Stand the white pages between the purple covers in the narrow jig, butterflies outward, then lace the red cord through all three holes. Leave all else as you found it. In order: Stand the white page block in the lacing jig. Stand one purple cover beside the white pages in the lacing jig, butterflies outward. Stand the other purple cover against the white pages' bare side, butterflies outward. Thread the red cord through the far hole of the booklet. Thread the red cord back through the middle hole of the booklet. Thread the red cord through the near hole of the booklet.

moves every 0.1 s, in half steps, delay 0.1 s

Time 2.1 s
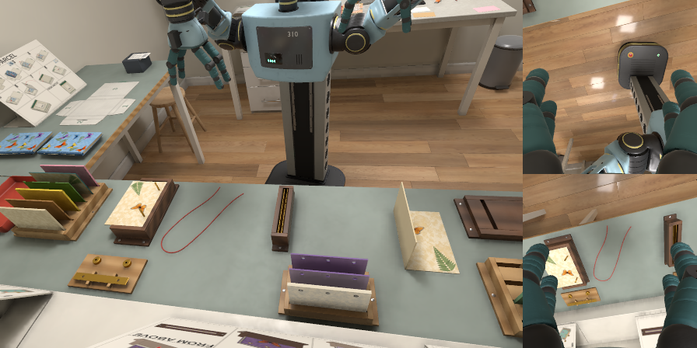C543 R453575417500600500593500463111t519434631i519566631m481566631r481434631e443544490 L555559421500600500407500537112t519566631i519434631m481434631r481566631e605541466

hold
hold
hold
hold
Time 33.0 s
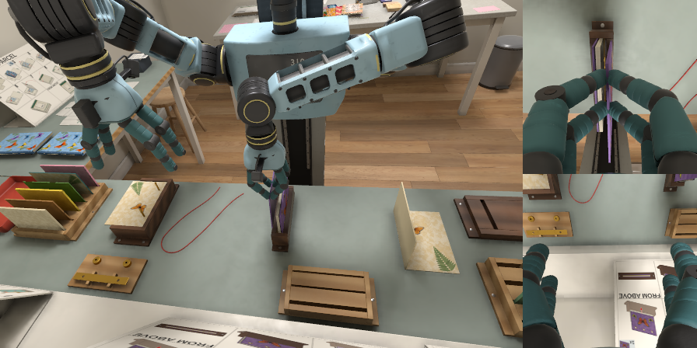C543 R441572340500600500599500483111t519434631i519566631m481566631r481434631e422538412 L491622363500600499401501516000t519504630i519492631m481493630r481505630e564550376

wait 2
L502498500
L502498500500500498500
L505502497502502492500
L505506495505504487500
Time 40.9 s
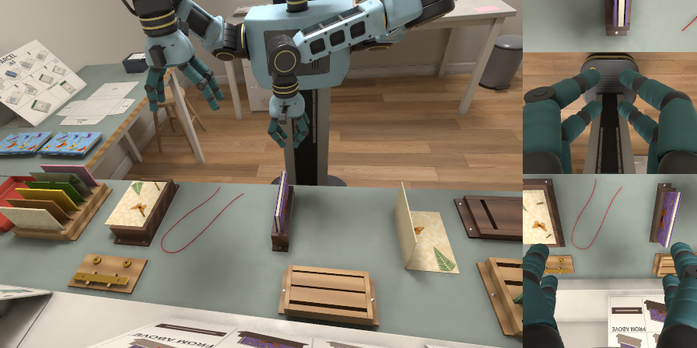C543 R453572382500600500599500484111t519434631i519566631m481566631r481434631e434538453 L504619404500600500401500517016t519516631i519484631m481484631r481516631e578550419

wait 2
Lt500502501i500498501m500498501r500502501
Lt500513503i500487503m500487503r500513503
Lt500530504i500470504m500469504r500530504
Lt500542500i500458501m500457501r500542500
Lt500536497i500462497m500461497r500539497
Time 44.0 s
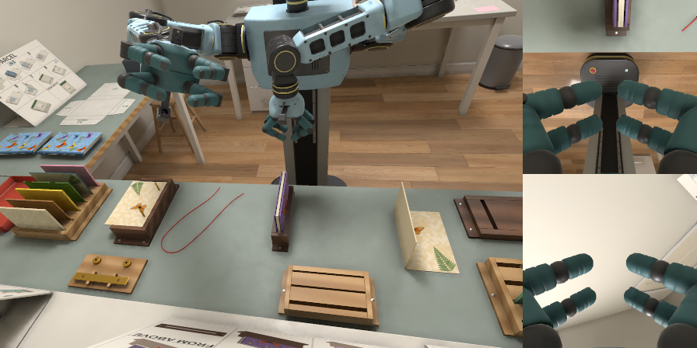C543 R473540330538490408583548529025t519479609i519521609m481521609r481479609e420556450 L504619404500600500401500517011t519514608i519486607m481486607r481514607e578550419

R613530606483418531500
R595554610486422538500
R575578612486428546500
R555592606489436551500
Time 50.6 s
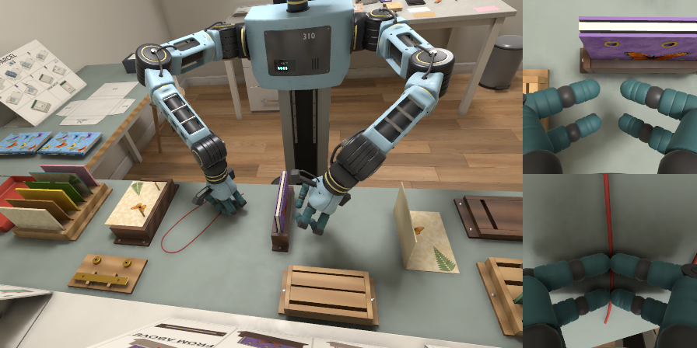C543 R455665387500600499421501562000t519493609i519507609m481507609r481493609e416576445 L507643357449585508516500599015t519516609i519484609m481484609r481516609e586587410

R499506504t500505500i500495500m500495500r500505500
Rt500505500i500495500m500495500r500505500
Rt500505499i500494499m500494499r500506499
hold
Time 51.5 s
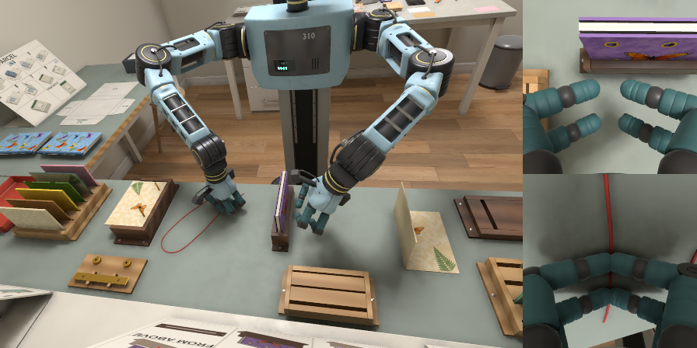C543 R455665388500600500421500562000t519496610i519506610m481505610r481495610e416576445 L507643357449585508516500599015t519516609i519484609m481484609r481516609e586587410

R502478500502502500500
R509454488502514500500 L495500503
R517432469502532498500 L488500508
R529420451503552495500 L481500510
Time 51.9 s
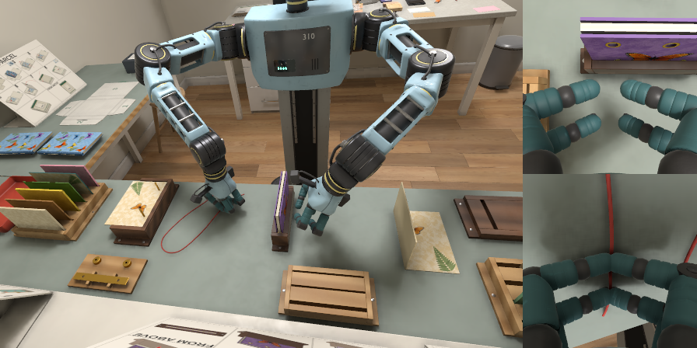C543 R455661386500600500424500565000t519496610i519506610m481505610r481495610e416575445 L507643357449585508516500599015t519516609i519484609m481484609r481516609e586587410

R534418436506566491500 L477502512500500502500
R538426424509576486500 L475502511
R542438419510582480500 L475504511
R547454422509586475500 L479502510
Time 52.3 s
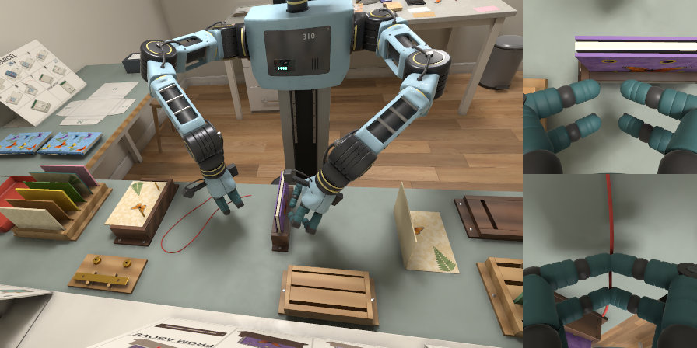C543 R460649376506600503453500588000t519496610i519506610m481505610r481495610e423573441 L503643359448585508516500599015t519516609i519484609m481484609r481516609e584588410

R553470433505586475500
R555482450502580480500
R554490468501570488500
R543494482499552494500
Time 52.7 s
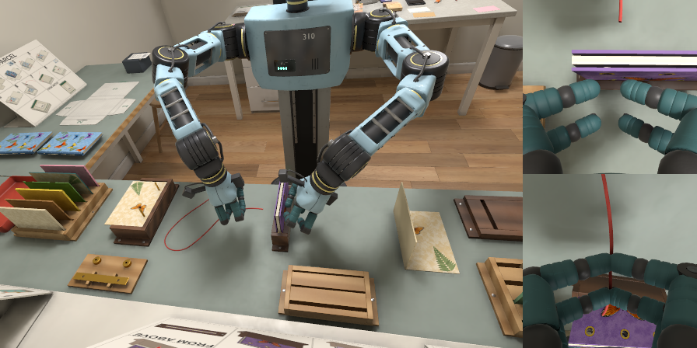C543 R469644365520598501498500600000t519496610i519506610m481505610r481495610e431575436 L501644359448585508516500599015t519516609i519484609m481484609r481516609e583588410

R526496493498530498500
hold
hold
hold
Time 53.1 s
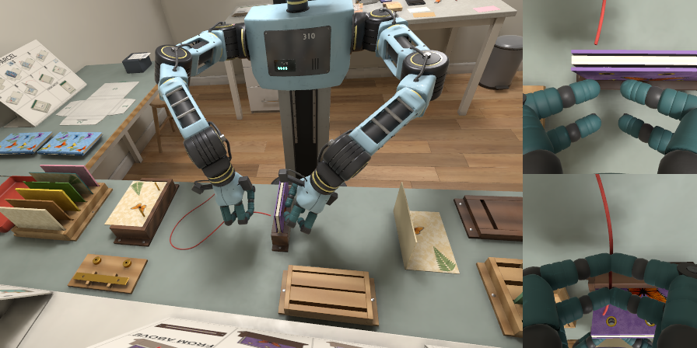C543 R473643363522598497516500599000t519496610i519506610m481505610r481495610e433575435 L501644359448585508516500599015t519516609i519484609m481484609r481516609e583588410

hold
R507500495499474494500
R513498488499450487500
R521500486499450487500
R526500491500466492500
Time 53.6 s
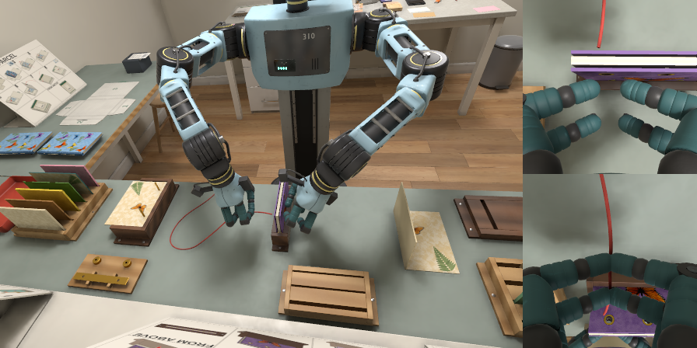C543 R474643362524597499505500600000t519496610i519506610m481505610r481495610e435576434 L501643360448585508516500599015t519516609i519484609m481484609r481516609e583588410

R531500496
R531496498
R533498501498506500500
R534498503498514498500
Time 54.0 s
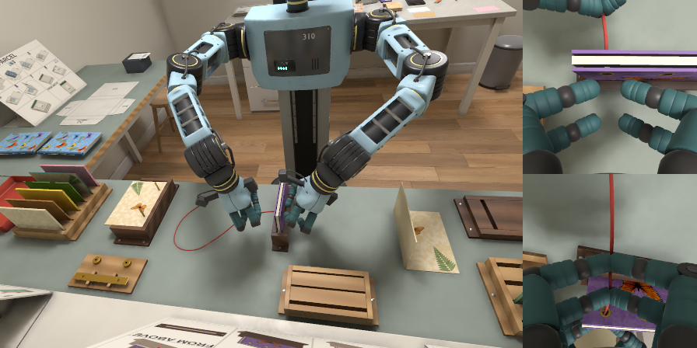C543 R478643360528596503490500600000t519496610i519506610m481505610r481495610e441579432 L501644359448585508516500599015t519516609i519484609m481484609r481516609e583588410

R536498505498522498500
R536498505501524496500
R525498505500518498500
hold
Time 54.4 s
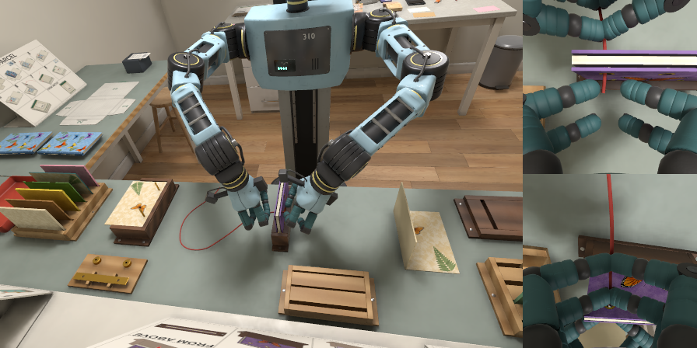C543 R484643360529596500500500600000t519496610i519506610m481505610r481495610e441579432 L501644359448585508516500599015t519516609i519484609m481484609r481516609e583588410

hold
hold
hold
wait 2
L498500500t500495500i500505500m500505500r500495500
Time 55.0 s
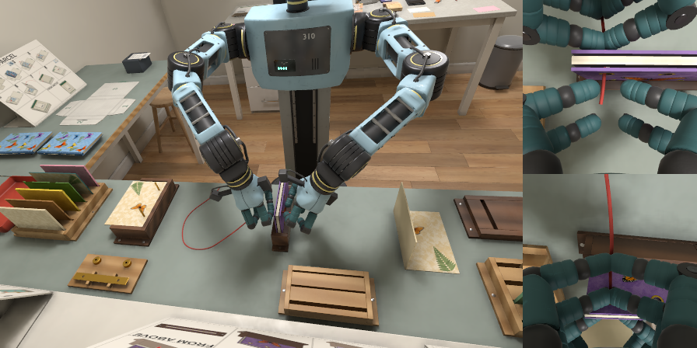C543 R486643360529596499504500600000t519496610i519506610m481505610r481495610e441578432 L501644359448585508516500599015t519516609i519484609m481484609r481516609e583588410

L496500497500500498500
Lt500495500i500505500r500495500
L498498500t500495500i500505500m500505500r500495500
L502498500500500500500t500495500i500505500m500505500r500495500
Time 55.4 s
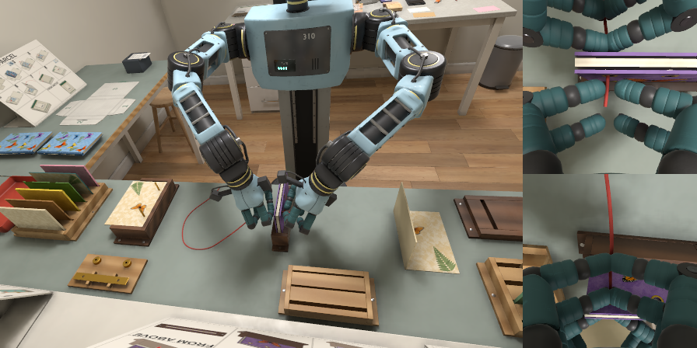C543 R486643360529596499504500600000t519496610i519506610m481505610r481495610e441578432 L500644359449585509516500599005t519511609i519489609m481489609r481511609e581588410

L502498502t500495500i500505500m500505500r500495500
Lt500495500i500505500m500505500r500495500
Lt500495500i500505500m500505500r500495500
Lt500494499i500506499m500505500r500495500
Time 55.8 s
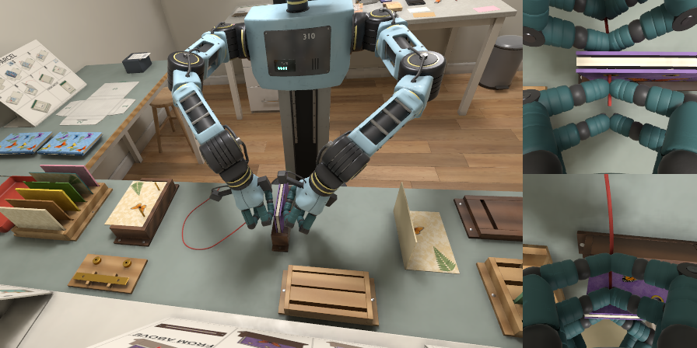C543 R486643360529596499504500600000t519496610i519506610m481505610r481495610e441578432 L501644359448585509516500599000t519506610i519492610m481493609r481506610e581588410

Lt500499498i500501498m500506499r500494499
L504498503t500496496i500507495m500505496r500495496
L506498501t500490491i500516486m500514487r500486487
Lt500485487i500522479m500520478r500480478
Lt500484485i500523476m500522476r500478476
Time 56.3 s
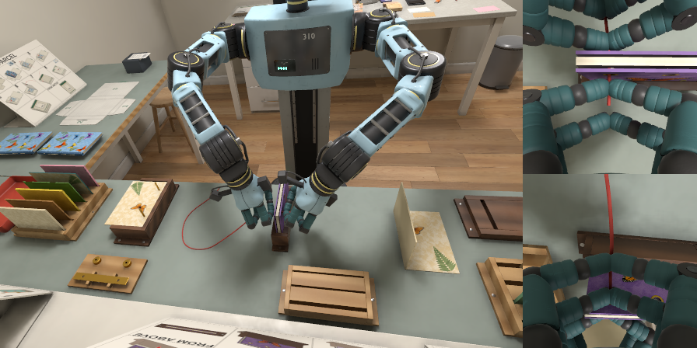C543 R486643360529596499504500600000t519496610i519506610m481505610r481495610e441578432 L501644359448585509516500599000t519505610i519493610m481495610r481505611e581588410

Lm500521477
Lr500479477
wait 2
Rt500513487i500480480m500481480r500519480 L504498503
R495498503t500504494i500491490m500491490r500509490 L506498501
Rt500492499i500505498m500506498r500495498 L508498502
R493498505t500488500i500510500m500511500r500489500
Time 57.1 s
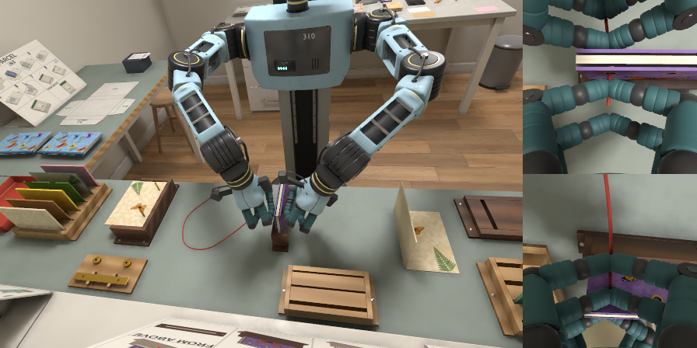C543 R486643360529596499504500600000t519495609i519506609m481505609r481495609e442578431 L501644359449585509516500599000t519504609i519494610m481495609r481504610e581588410

Ri500510501 L505498503
R493496505m500507501r500493501 L507498504
R480486506 L523498505500492498500
R467472509500494500500 L543498507498482498500
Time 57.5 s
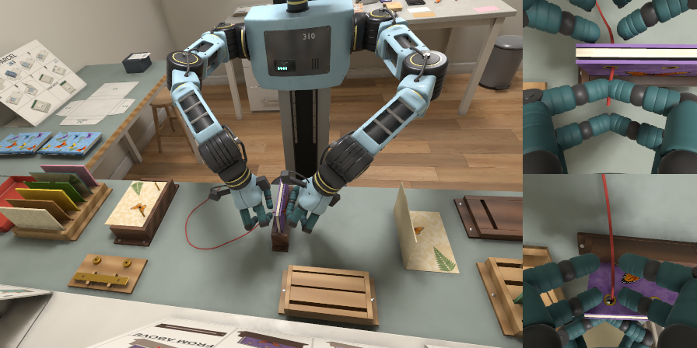C543 R485643360529596499504500600015t519484609i519515609m481515609r481485609e441578432 L502644358448585509516500599000t519504609i519494610m481495609r481504610e583588410

R458466514499468506500 L567498512499472496500
R459466518498438512500 L582496519499464496500
R467472522496410520500 L588494539501456494500
R477480522493394521500e537488491 L586492559502448492500e605458543
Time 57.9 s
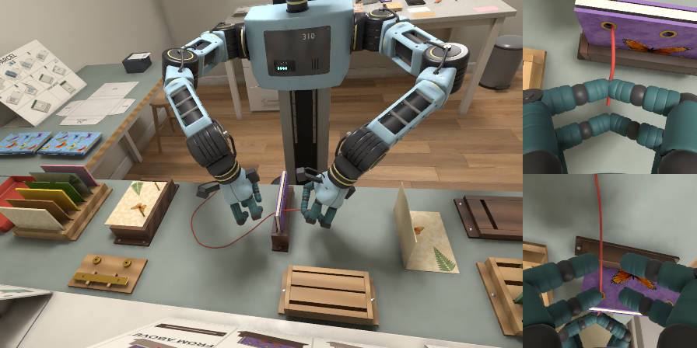C543 R479638362526597503484501599016t519484609i519516609m481516609r481484609e438576433 L513643360450587499500500600000t519504609i519494610m481495609r481504610e594586412

R482486525489384522500 L579490582502444492500e606452551
R484488525486380519500 L573490597504442493500e595456555
R484490527482380517500 L570498605504444493500e582466556
R484490525481380514500 L568510604506448491500
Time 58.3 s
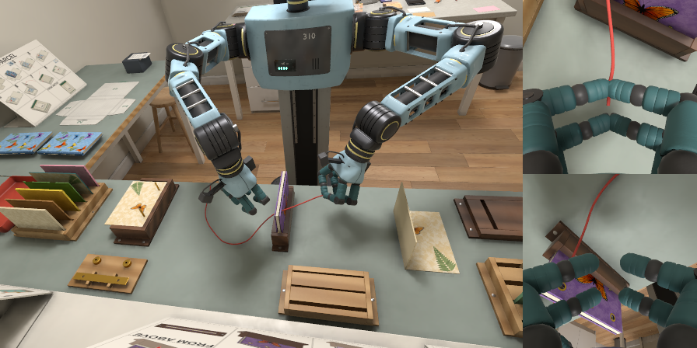C543 R475636366509599508427501569016t519484609i519516609m481516609r481484609e441573432 L526642372456588485469501595000t519504609i519494610m481495609r481504610e612579420

R482490525479384512500 L566534594506458491500
R483490523480390508500 L566554583506468491500
R486492519483408505500 L562574566506480493500
R491494514485430501500 L554584552506488493500
